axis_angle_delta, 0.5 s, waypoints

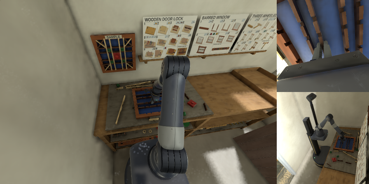R 511 -63 55, 2 12 -99, 100 1 2, 9. Base. Head -8 48. Camera 20 142 769, 66 -10 -74, -15 -99 0

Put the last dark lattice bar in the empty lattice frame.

position: -0.1 0.1 -1.2; rotation: -0.11 0.99 0.00 1.2; gripper: 0.0
base: 0.0 0.0 0.0
